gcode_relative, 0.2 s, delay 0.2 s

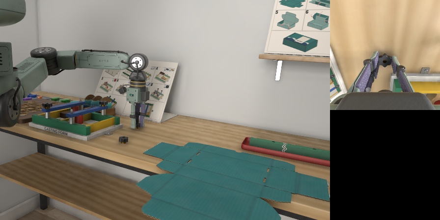R 697 -162 875, -1 0 -100, -100 -1 1, 31. Base. Camera -207 -740 1173, 87 44 -22, 46 -89 6

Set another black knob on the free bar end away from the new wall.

G91 G1 X-1.1 Y14.1 Z29.0 A0.1 B0.1 C19.6 S0.0
